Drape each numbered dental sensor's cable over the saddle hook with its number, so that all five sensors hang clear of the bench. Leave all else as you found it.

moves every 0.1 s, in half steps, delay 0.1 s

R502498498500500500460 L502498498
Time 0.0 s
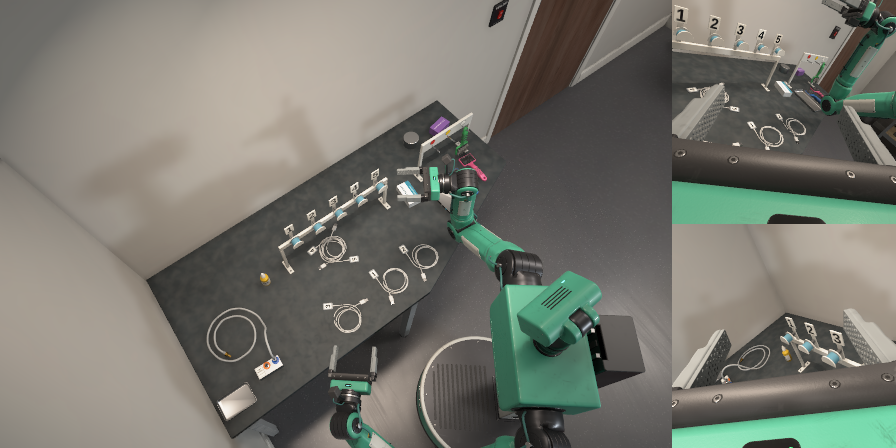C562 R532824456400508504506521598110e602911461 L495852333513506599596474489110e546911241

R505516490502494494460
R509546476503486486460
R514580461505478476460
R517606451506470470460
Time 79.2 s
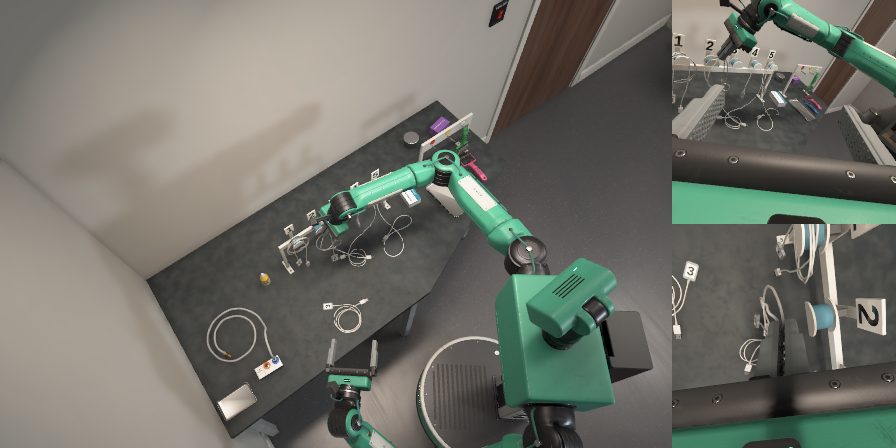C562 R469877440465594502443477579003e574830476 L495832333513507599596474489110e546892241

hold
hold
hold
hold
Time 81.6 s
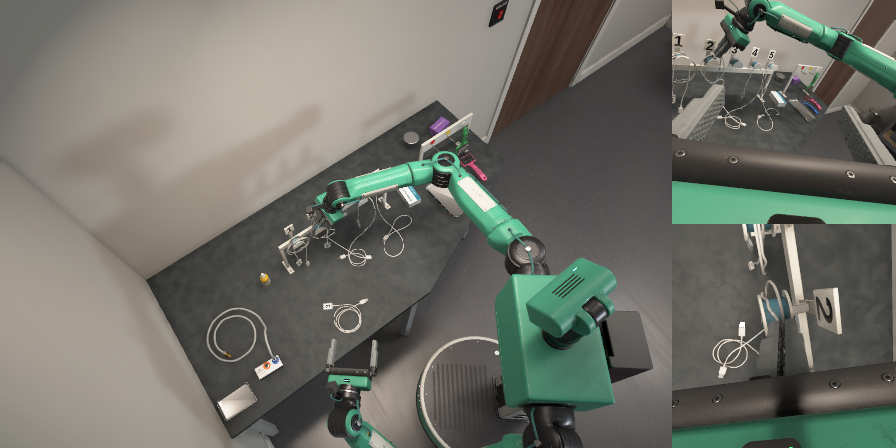C562 R465883455465594501443478579003e575833476 L495832333513507599596474489110e546892241

R471492475
R460494468
R462500470
hold
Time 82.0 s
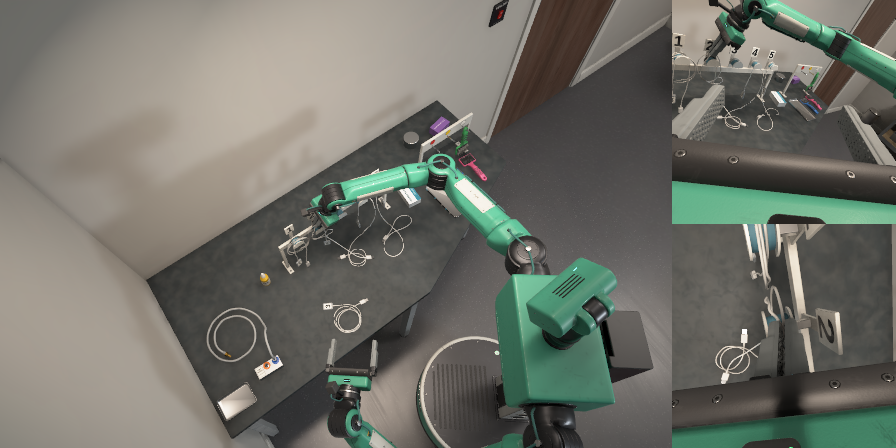C562 R458883450465594501443478579004e568833471 L494832333513507599596474489110e546892241

R502496496
R516494505
R520496505
R514498501
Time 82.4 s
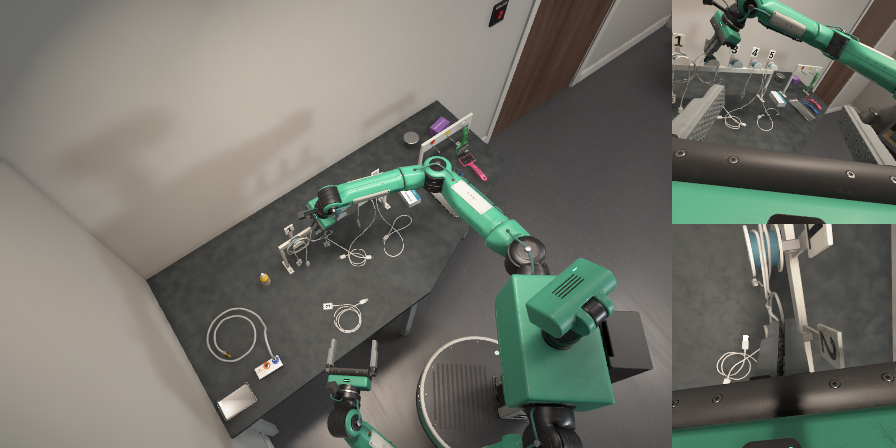C562 R458883450465594501443477579003e569833472 L495832333513507599596474489110e546892241

hold
R502496496
hold
hold
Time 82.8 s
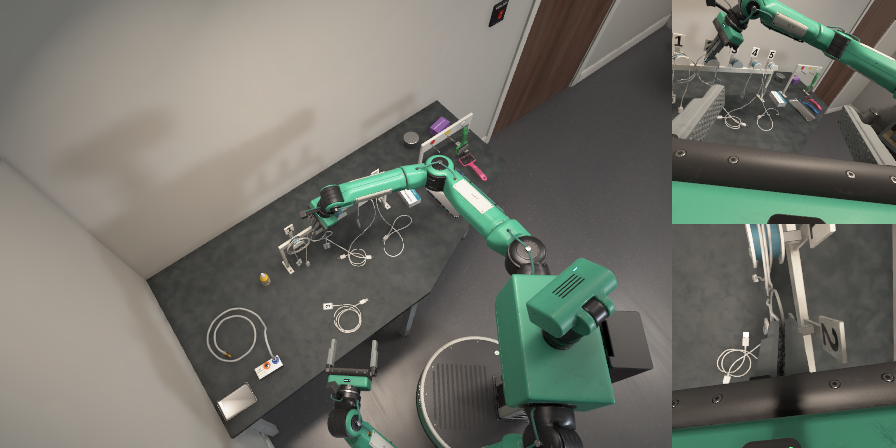C562 R459883450465594501443478579003e569833473 L495832333513507599596474489110e546892241

hold
hold
R504496498
hold
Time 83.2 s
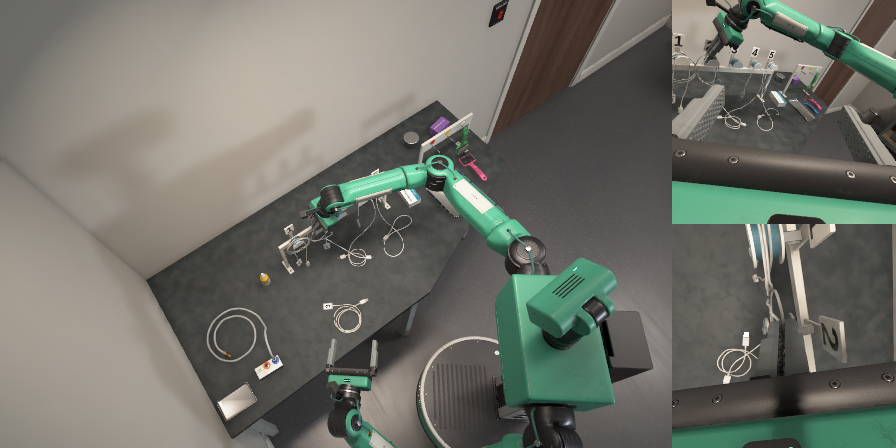C562 R459883450465594501443478579003e569833473 L495832333513507599596474489110e546892241

hold
hold
R502498498500500500510
hold
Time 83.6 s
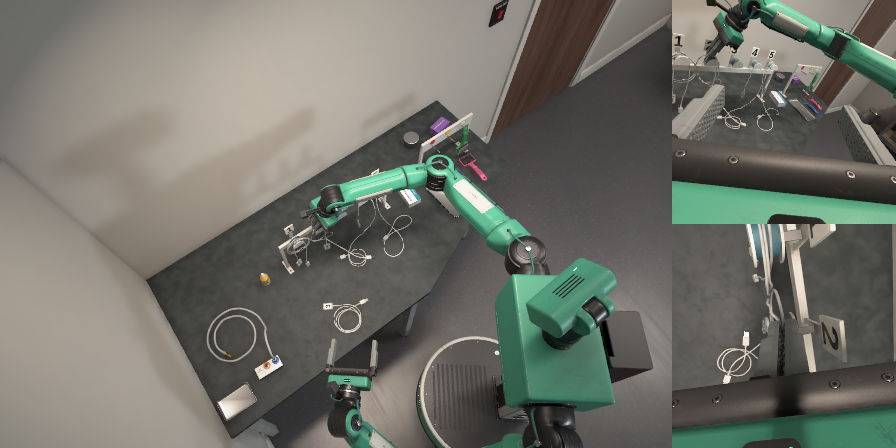C562 R459883450465594501443478579013e570833473 L495832333513507599596474489110e546892241

hold
hold
R506490496
R509476489500498500500
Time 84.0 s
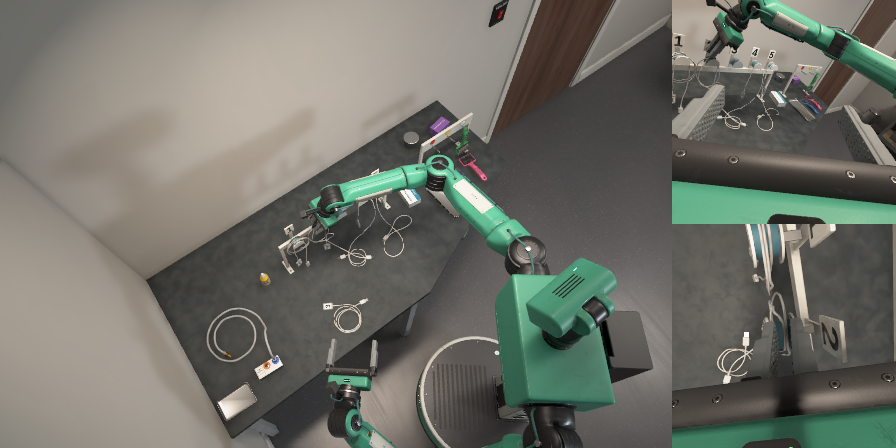C562 R460883450465594501443478579013e570833473 L495832333513507599596474489110e546892241

R519466473498496500500
R532464452496494500500
R544478432494492500500
R552500417492490498500
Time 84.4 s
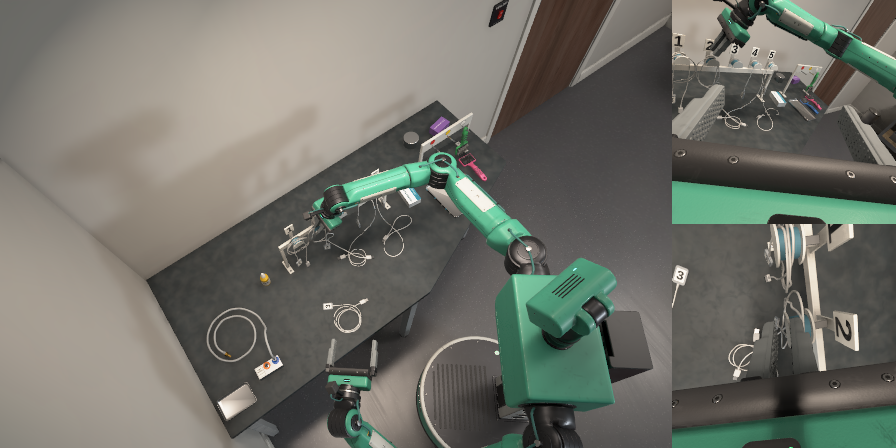C562 R465877441465594498440480577013e573831475 L495832333513507599596474489110e546892241

R553528411492488498500e514508507
R553550409492488498500
R551562411492488498500
R551566411490486497500
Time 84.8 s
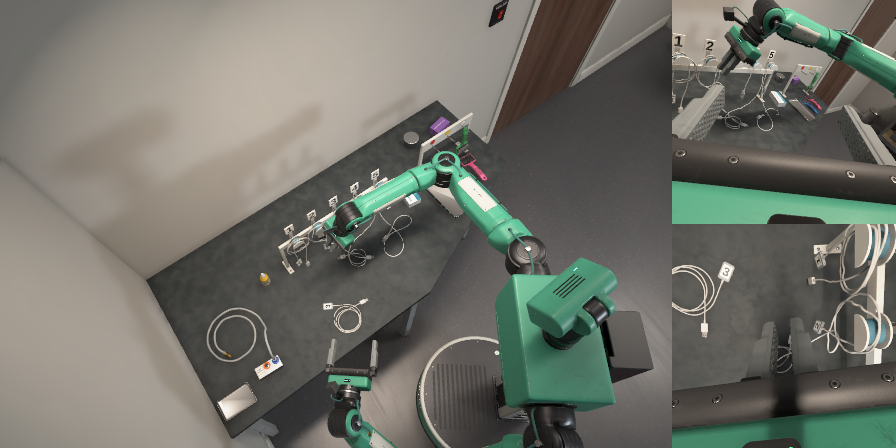C562 R475884426466594491435484574013e575833476 L495832333513507599596474489110e546891241

R551566409490486497500
R551566409492488496500
R550566413492488498500
R550568415492488498500
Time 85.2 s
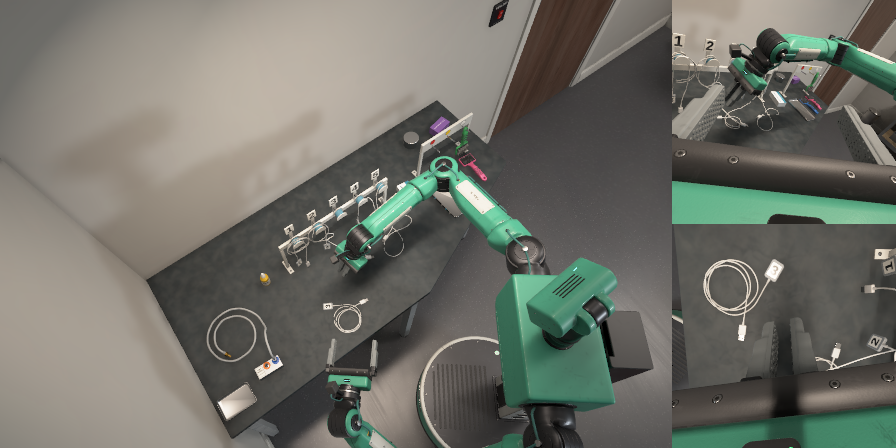C562 R485899407469593482428490568013e575839475 L495832333513507599596474489110e546892241

R548572419492488496500e485532485
R544572426492488496500e483530483
R539572432490488497500
R539576436492488496500
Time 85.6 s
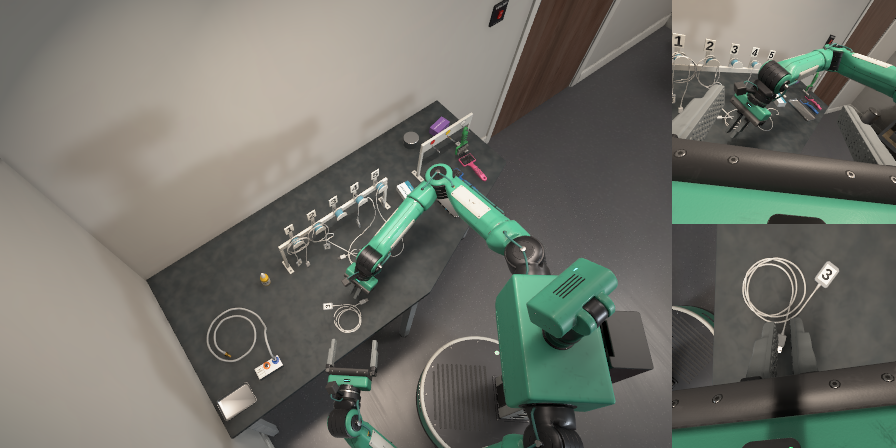C562 R495914391473593474422495562013e573846473 L495832333513507599596474489110e546891241

R533568444494490498500
R528556452494492498500
R520534469496494498500
R511514487
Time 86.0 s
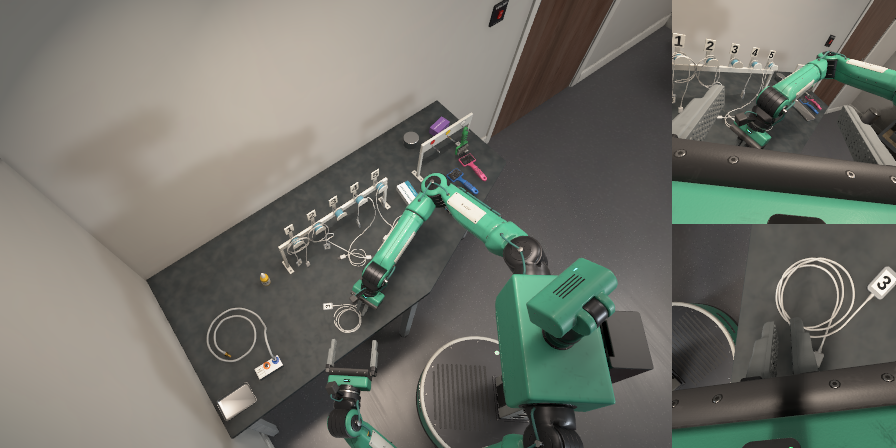C562 R501928381477592467418500557013e571854469 L495832333513507599596474489110e546891241

R504502496
hold
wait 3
R500498500
hold
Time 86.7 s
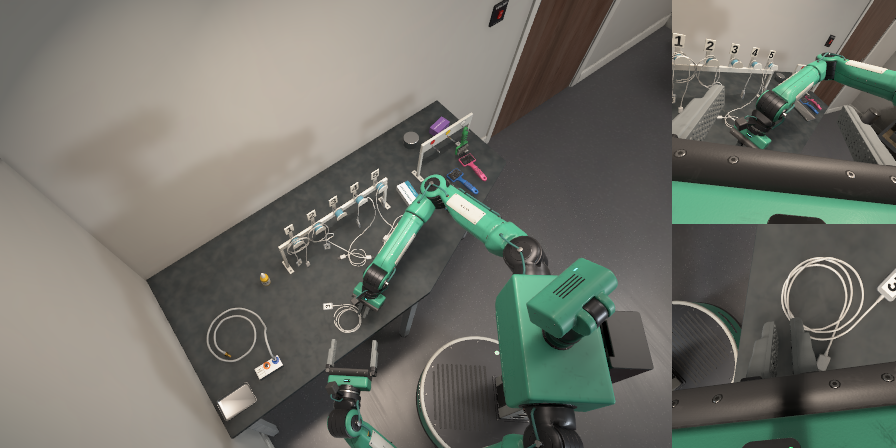C562 R501929380478592467417500556013e571855468 L495832333513507599596474489110e546891241

hold
hold
R498516492500500500511
R493534484
R489550477
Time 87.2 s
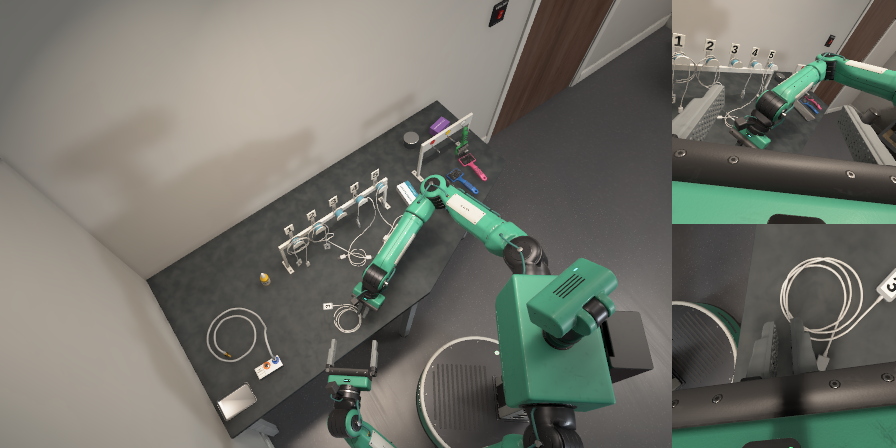C562 R501931379478592467417500556024e569857466 L495832333513507599596474489110e546891241

R485556475
R487556475
R491548480500500502500
R495538488e487516481
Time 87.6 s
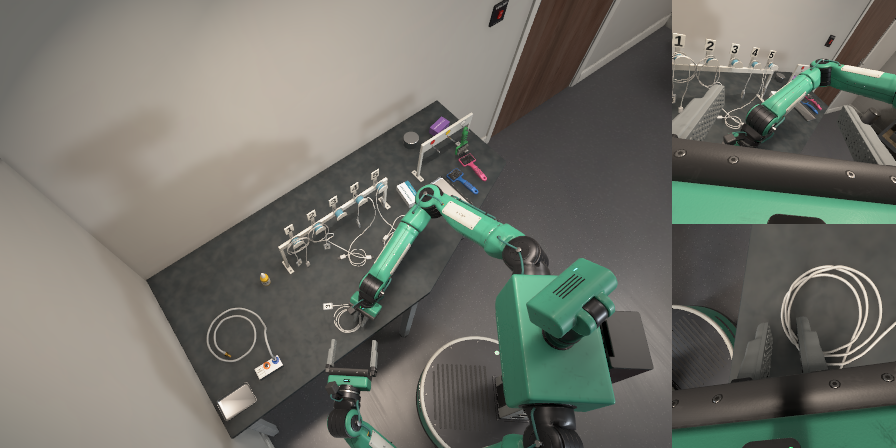C562 R497943374478592467417500556024e566864460 L495832333513507599596474489110e546891241

R498528494
R498518496
R502512496
R502506498
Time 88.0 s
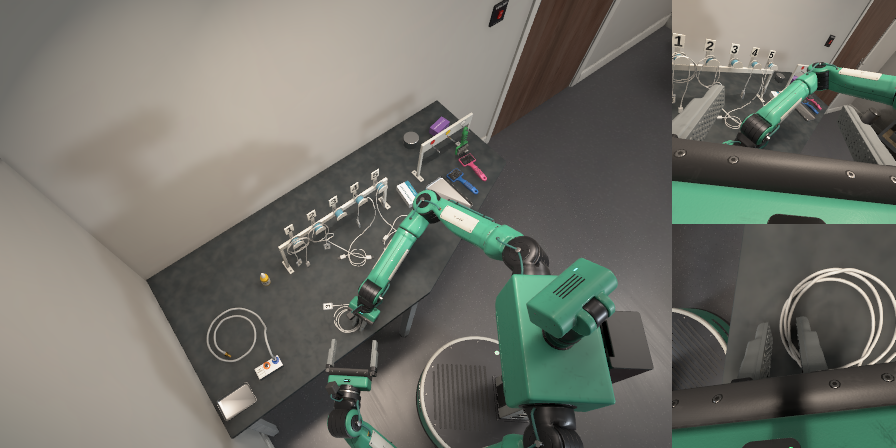C562 R497948373477592467417500556025e565865459 L495832333513507599596474489110e546891241

hold
hold
R502506500500500500496
hold
R500506500500500500496
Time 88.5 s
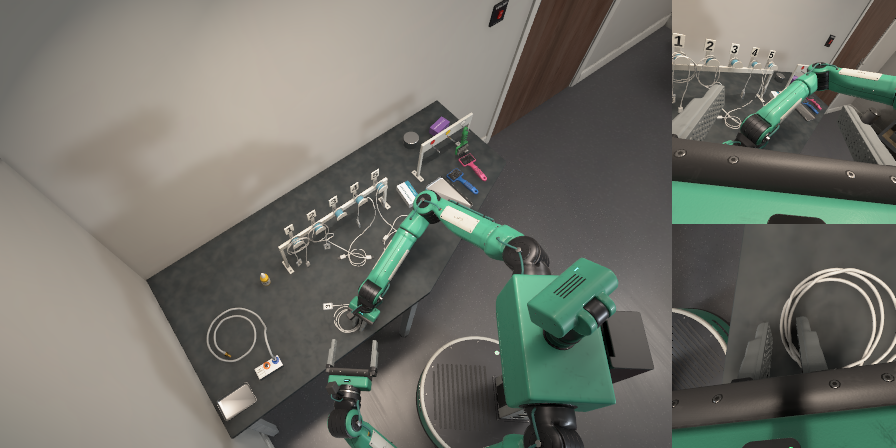C562 R497948373478591466417500556021e565865459 L495832333513507599596474489110e546891241

R498506500502500500496
R498506502502500502496
R500506500500500502496
hold
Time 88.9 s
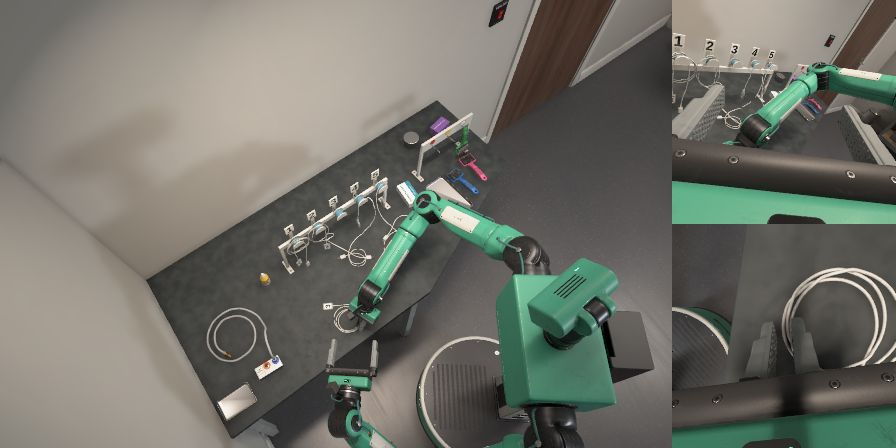C562 R497948373478592466417501556013e565865459 L495832333513507599596474489110e546891241

R496506502502502502497
hold
R498506502502500500497
R496506502500500500500
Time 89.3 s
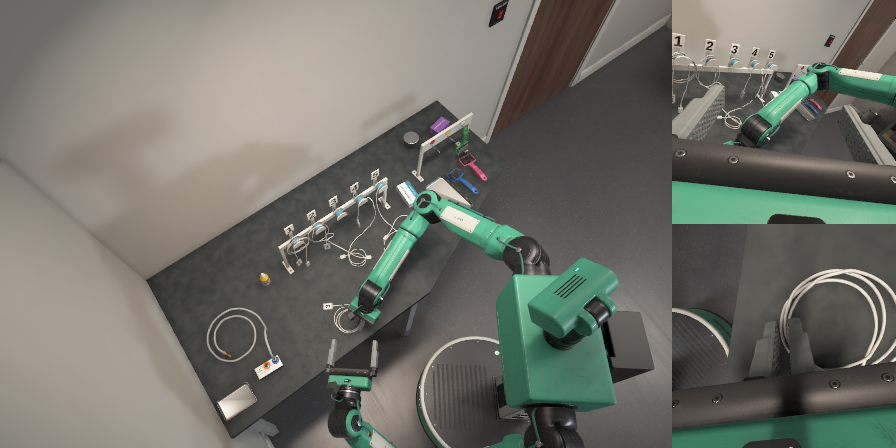C562 R497948372478592467417501556007e565865458 L495832333513506599596474489110e546891241

R494506504500500502497
hold
hold
R496490506
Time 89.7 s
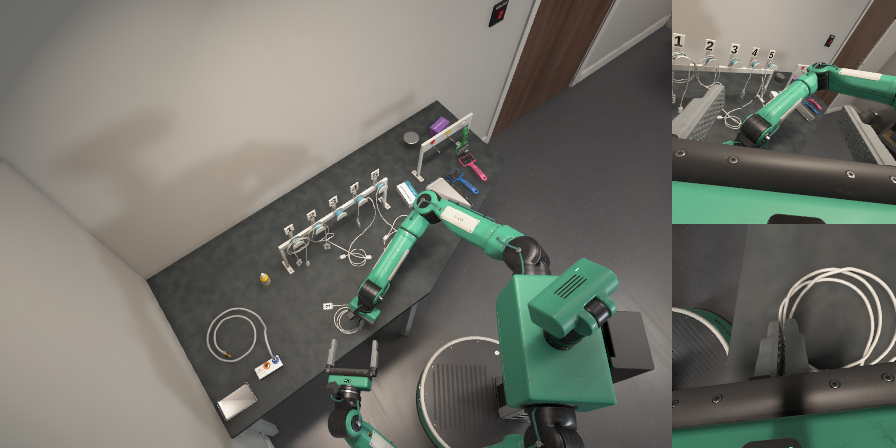C562 R497948373478591466417501556004e565865459 L495832333513507599596474489110e546891241

R495462514
R497430516500502502506
R501408518
R501398520
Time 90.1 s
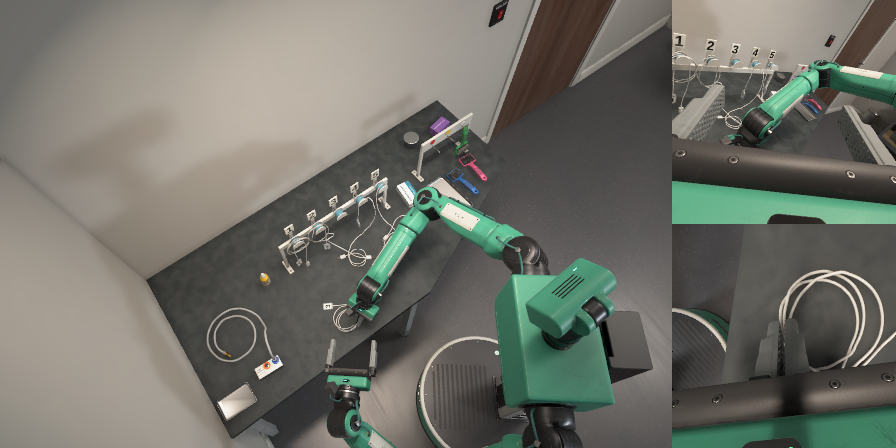C562 R496939376477591467418500557004e566860463 L494832333513507599596474489110e546891241

R497392522502502500500
R495388524504504502500e503444524
R495384524504508502506
R495380526506512504500
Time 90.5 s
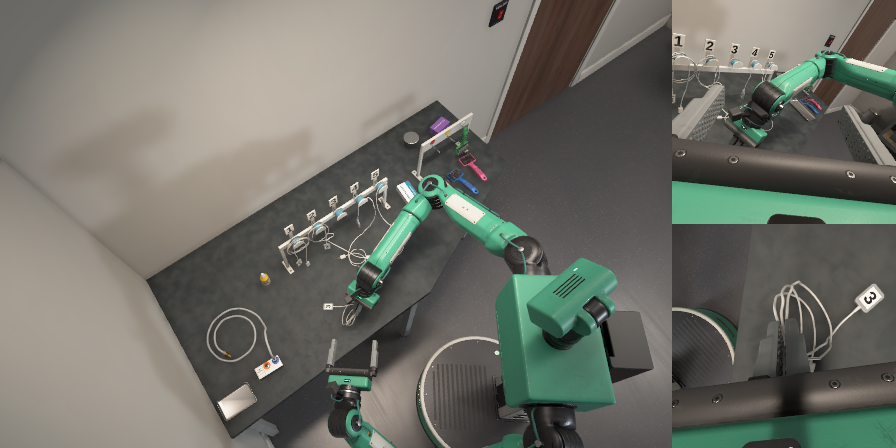C562 R495916381475592469419498559005e568848469 L495832333513507599596474489110e546891241

R495378528506512504500
R496378538506512506500
R501382548506514506500
R503402562508514504500e527452525
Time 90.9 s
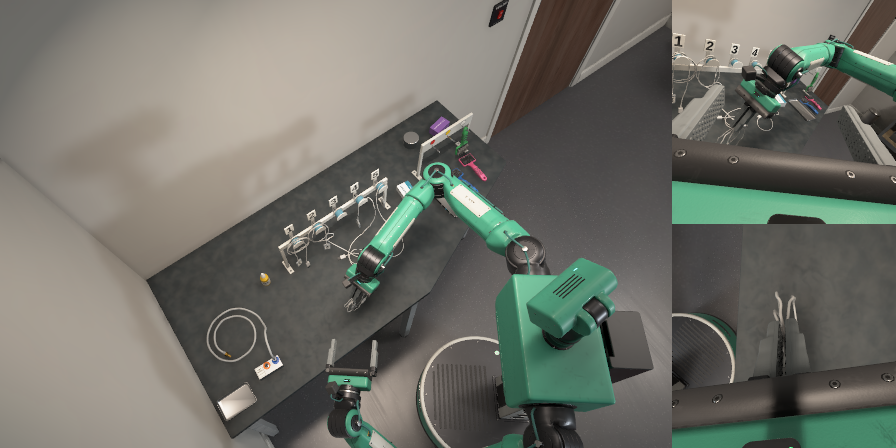C562 R494891388469592475425492565005e572839474 L495832333513506599596474489110e546891241

R506424576508514504500
R509448590508512504500
R511466602506512506500
R512474612508514506500
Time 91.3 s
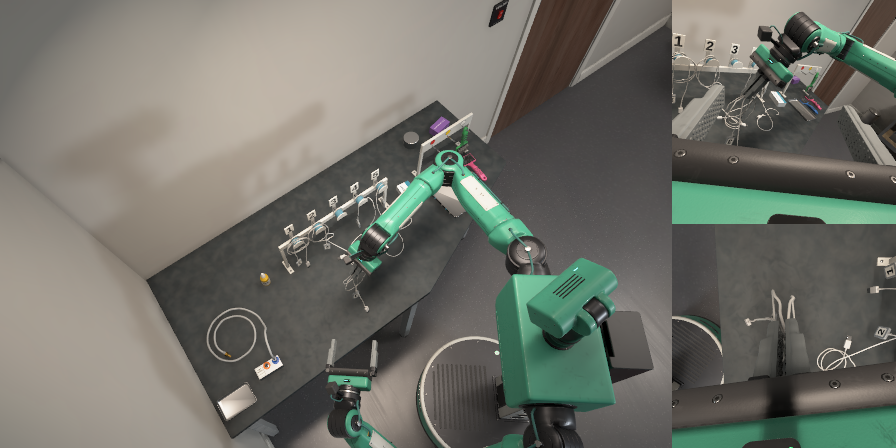C562 R495877405464592483432486572005e583832480 L495832333513506599596474489110e546891241

R512478620508514504500
R508478618508512504500
R502478614508512504500
R495486602508512504500
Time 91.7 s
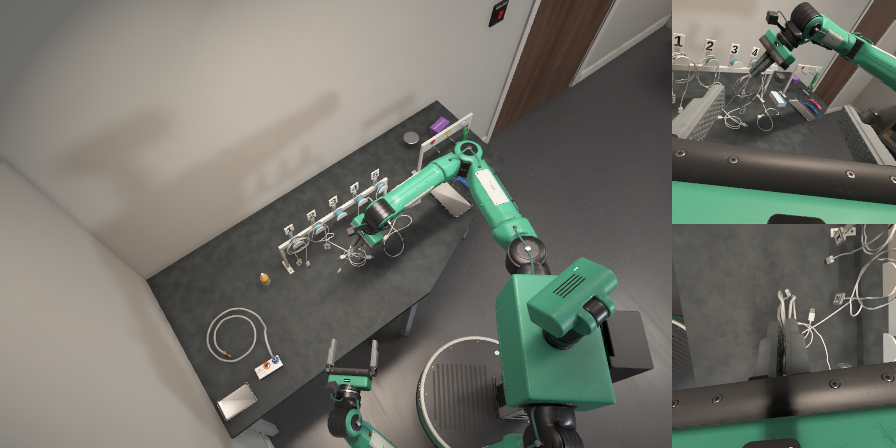C562 R496873430460591491439481577004e598829485 L495832333513507599596474489110e546891241

R489496593
R484504575504504502500
R483508561
R482508543502502500506e496496500
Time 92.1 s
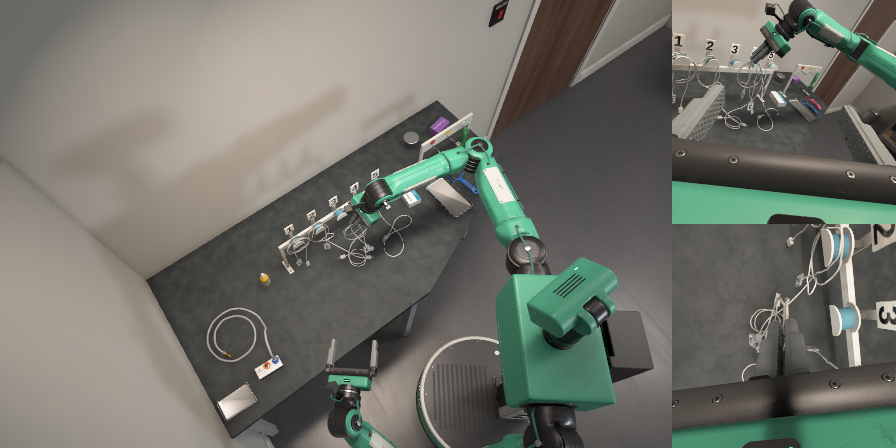C562 R493872449459591496443478579004e602829487 L495832333513507599596474489110e546891241

R483504529500500500500
R489498517
R496498506
hold
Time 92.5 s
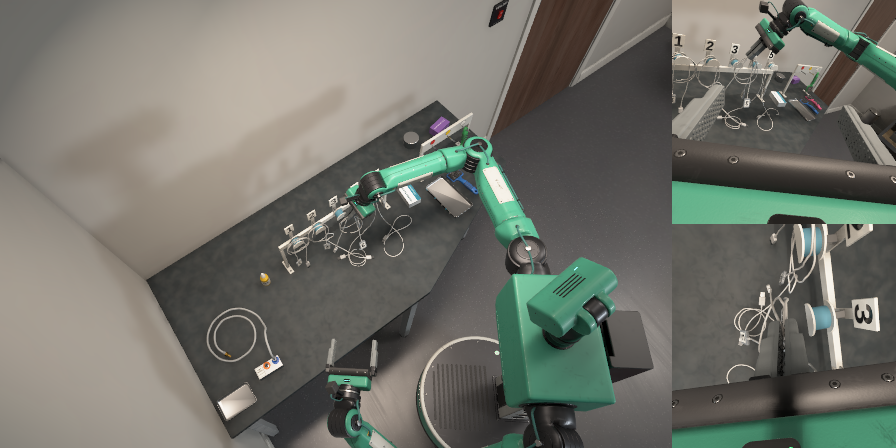C562 R490874455459591496443478579004e601828486 L495832333513507599596474489110e546891241

hold
hold
R502498498
hold
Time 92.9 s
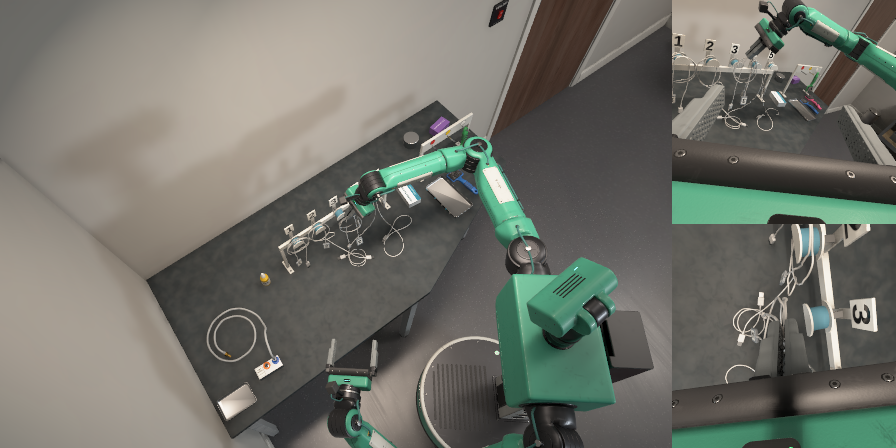C562 R490874455459591496443478579003e601828486 L495832333513507599596474489110e546891241

hold
hold
hold
hold
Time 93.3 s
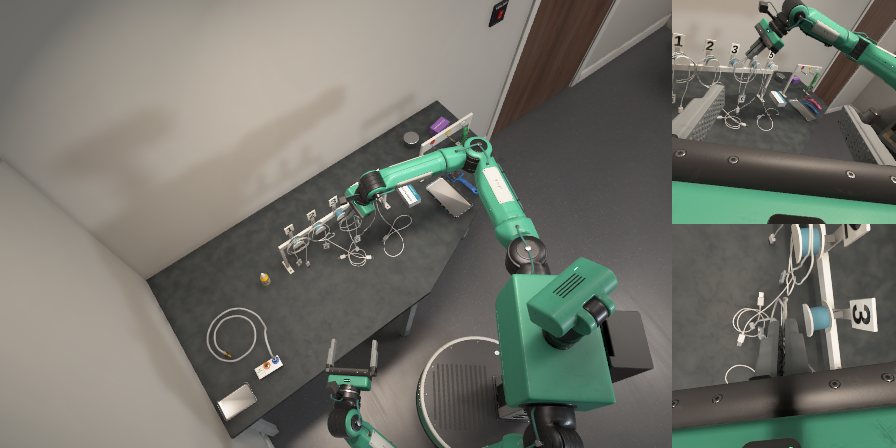C562 R490874455459591496443478579003e601828486 L495832333513507599596474489110e546891241

R502496496
hold
hold
hold
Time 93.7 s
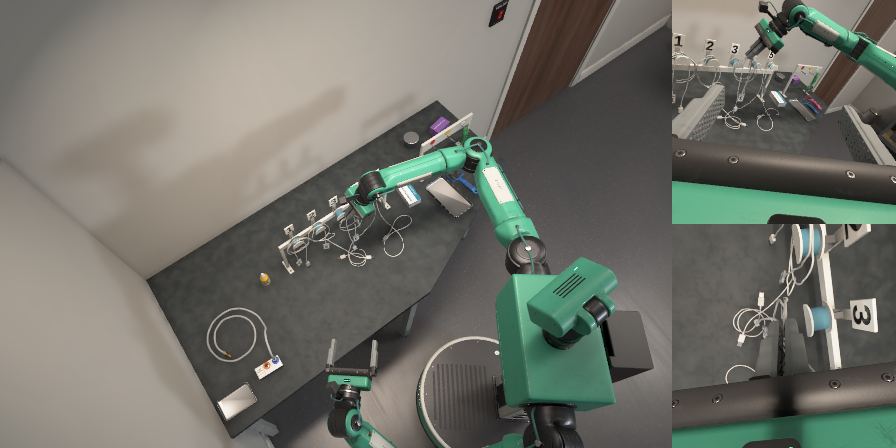C562 R490874455459591496443478579003e601828486 L495832333513507599596474489110e546891241

hold
hold
hold
hold
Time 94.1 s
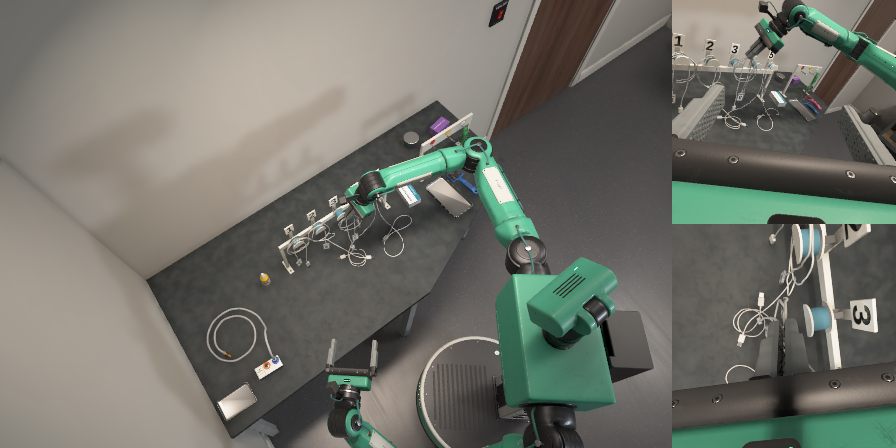C562 R490874455459591496443478579003e601828486 L495832333513507599596474489110e546891241

hold
hold
hold
hold
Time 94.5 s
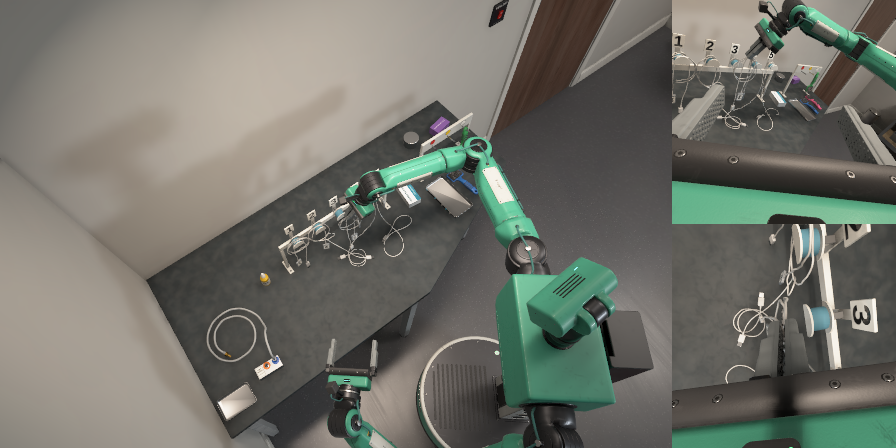C562 R490874455459591496443478579003e601828486 L495832333513507599596474489110e546891241

hold
hold
hold
hold
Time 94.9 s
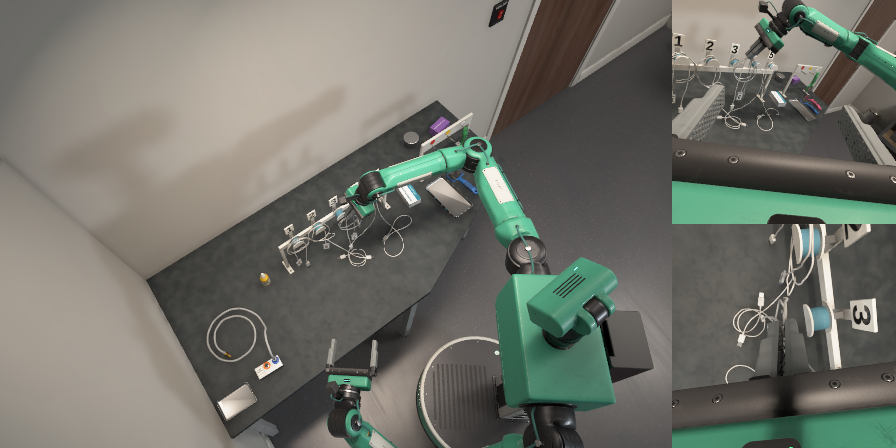C562 R490874455459591496443478579003e601828486 L495832333513507599596474489110e546891241

hold
hold
hold
hold
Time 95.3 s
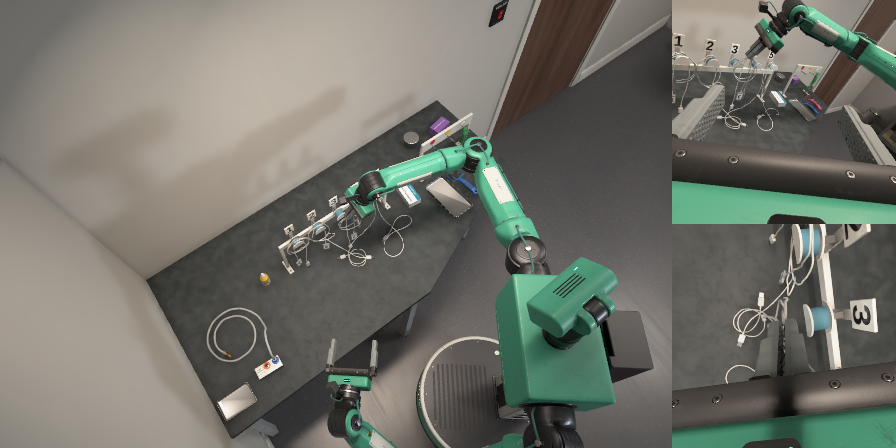C562 R490874455459591496443478579003e601828486 L495832333513507599596474489110e546891241

hold
hold
R491506515
R478514533
R472518538
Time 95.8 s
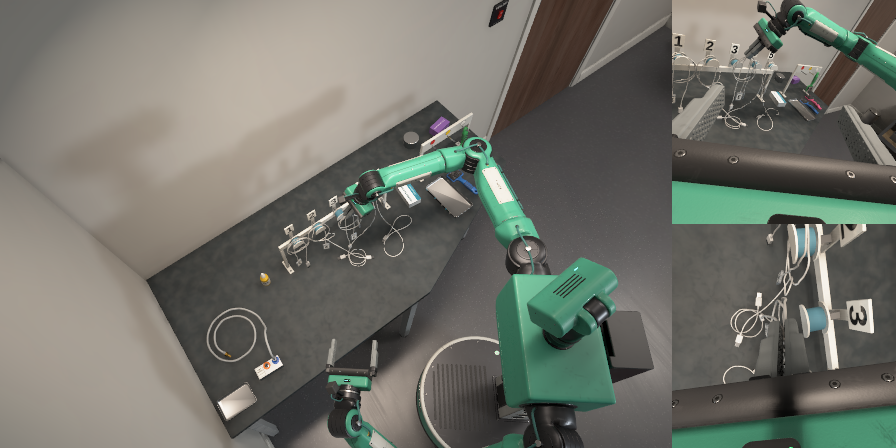C562 R487875458459591496443478579003e600829486 L495832333513507599596474489110e546891241

R474516535
R477512529
R483510525
R491516518
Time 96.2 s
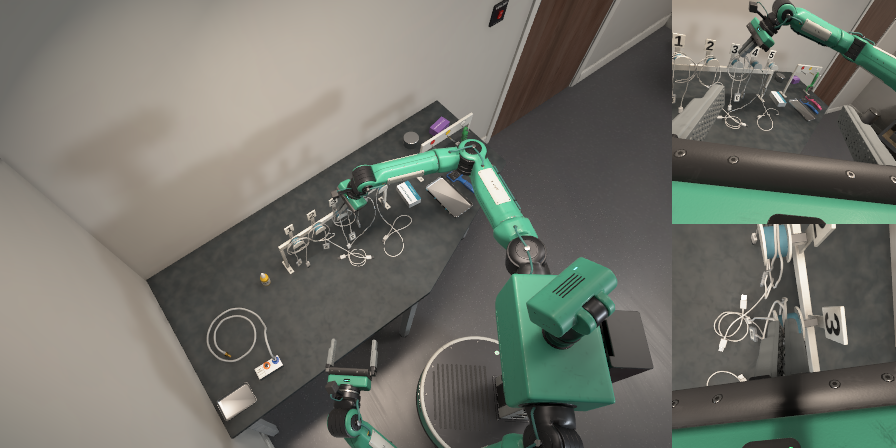C562 R482879465459591496443478579003e597830485 L495832333513507599596474489110e546891241

R501520512
R513518513
R521510517
R521504513
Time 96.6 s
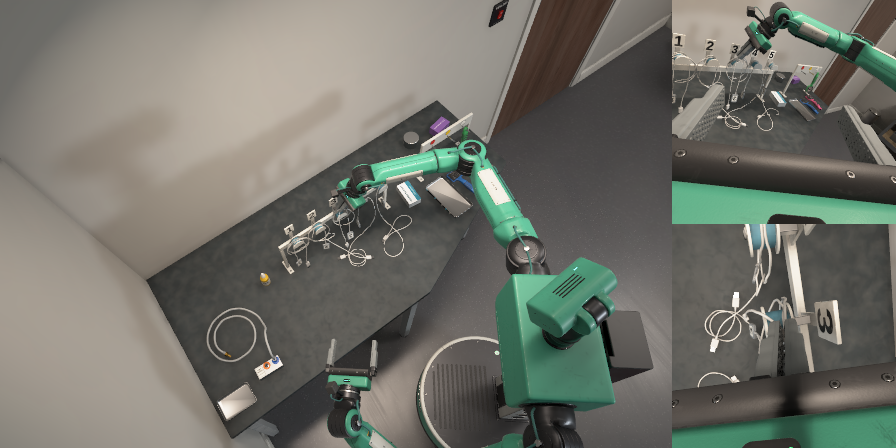C562 R483883469459591496443478579003e599831486 L495832333513507599596474489110e546891241

hold
R491496488
R471494475
R460496468
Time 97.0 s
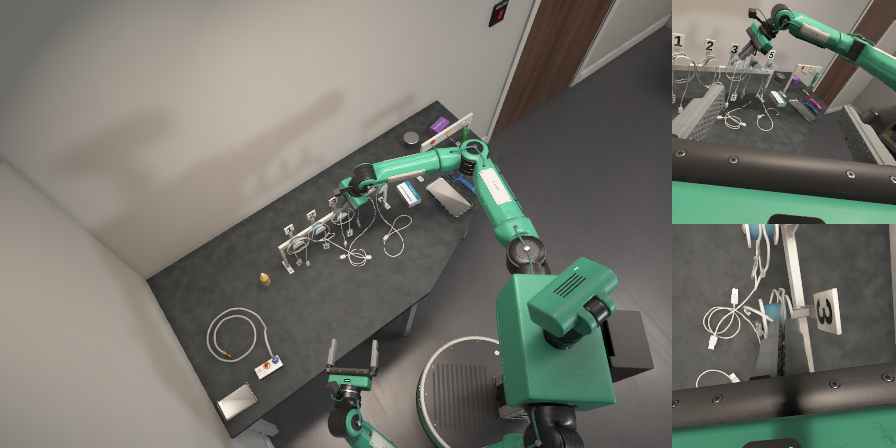C562 R482883467459591496443478579003e597831485 L495832333513507599596474489110e546891241

R462498470
R483498485
R508496500
R524494509
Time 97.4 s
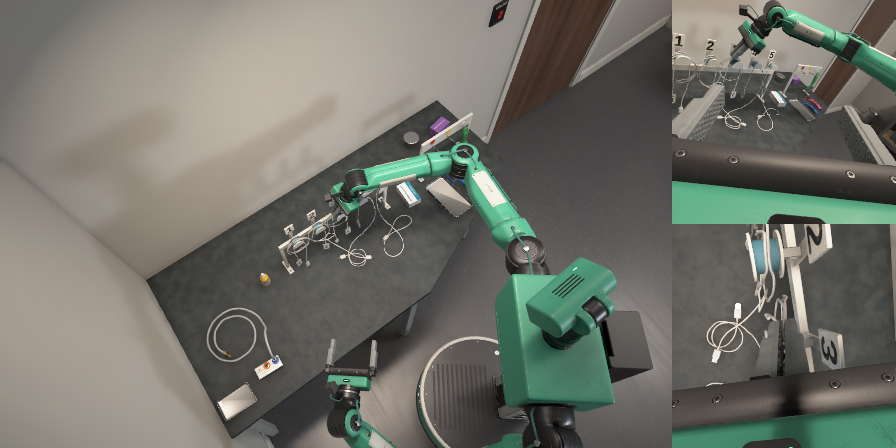C562 R477884464459591496443478579003e592832484 L494832333513507599596474489110e546891241

R531494510
R520496507
hold
hold
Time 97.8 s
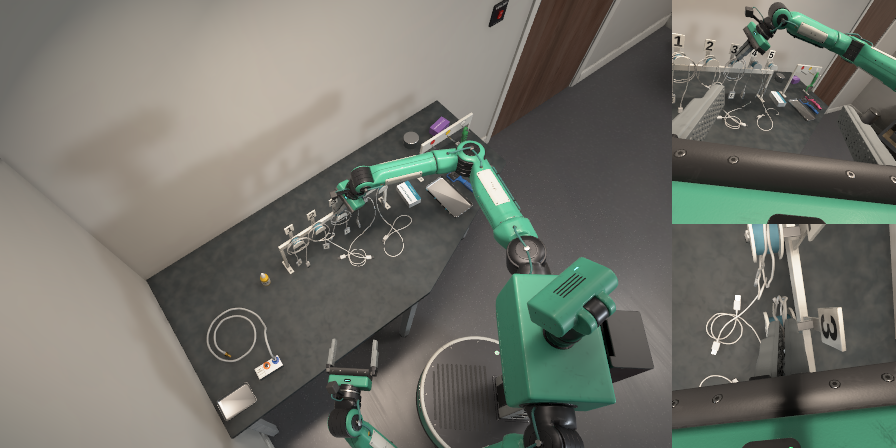C562 R481883466459591496443478579003e596831485 L495832333513507599596474489110e546891241

R502496496
hold
hold
hold
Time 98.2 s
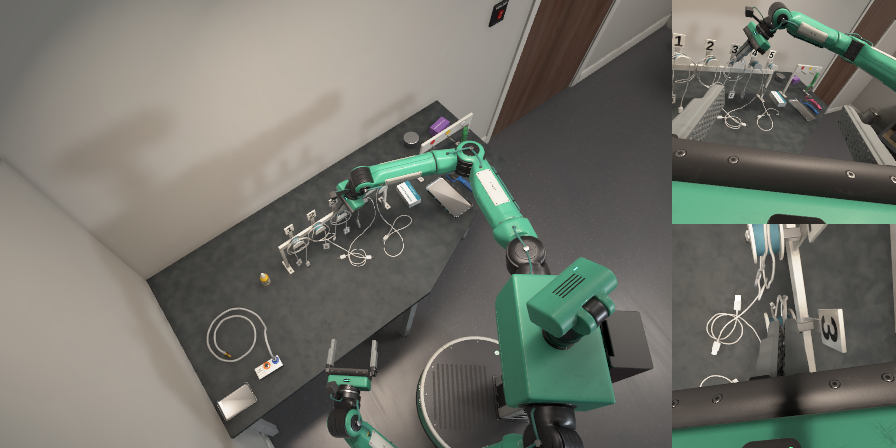C562 R481883466459591496443478579003e596831485 L495832333513507599596474489110e546891241

hold
R502498498
hold
R502498498500500500510
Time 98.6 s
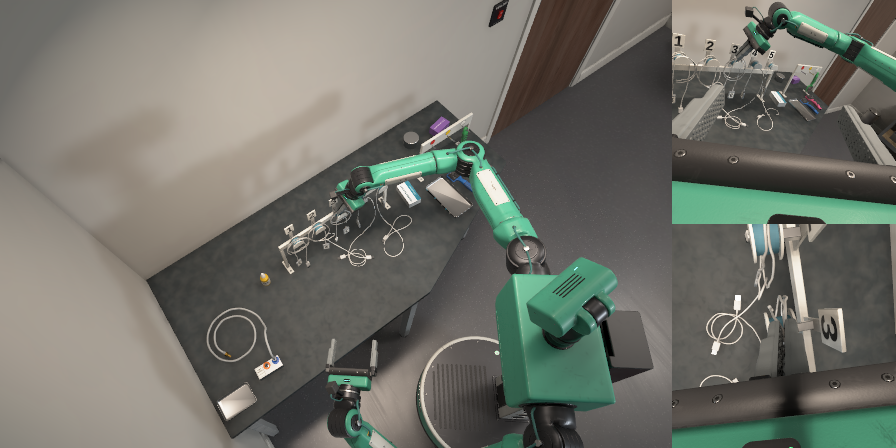C562 R481883466459591496443478579003e596831485 L495832333513507599596474489110e546891241

hold
hold
hold
R506488494
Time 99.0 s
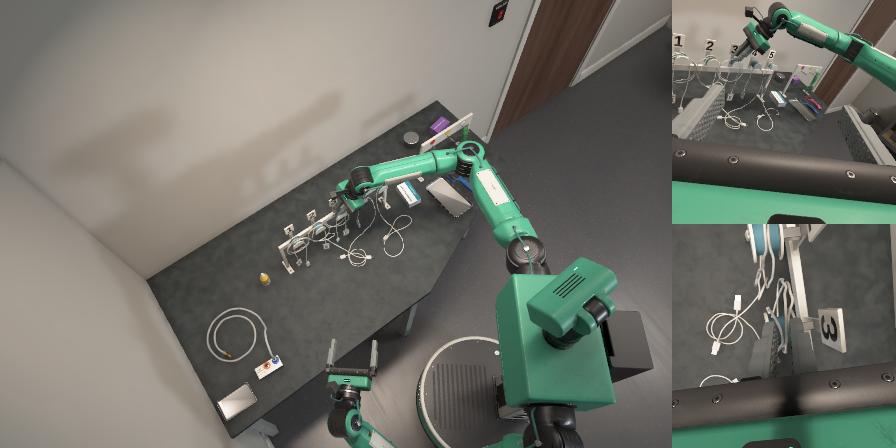C562 R481883466459591496443478579013e596831485 L495832333513507599596474489110e546891241

R509472489
R519458475
R532452454
R545452436
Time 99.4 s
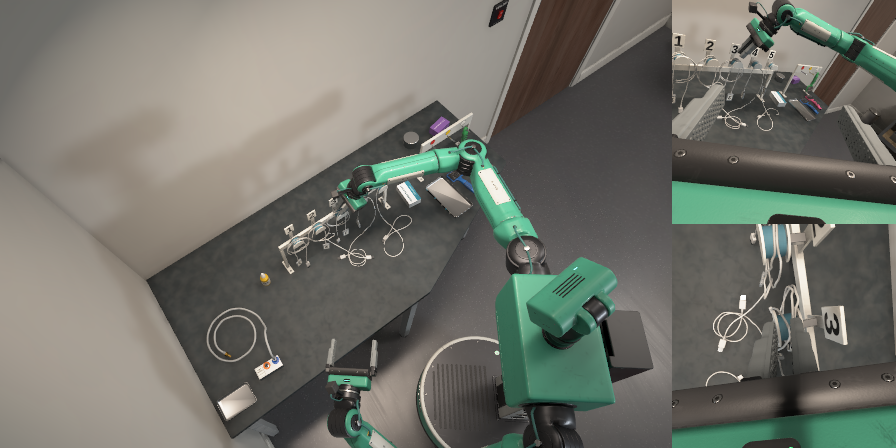C562 R484878463459591496443478579013e597830485 L495832333513507599596474489110e546891241

R554454423
R560456415
R560458413
R554462421e506486504
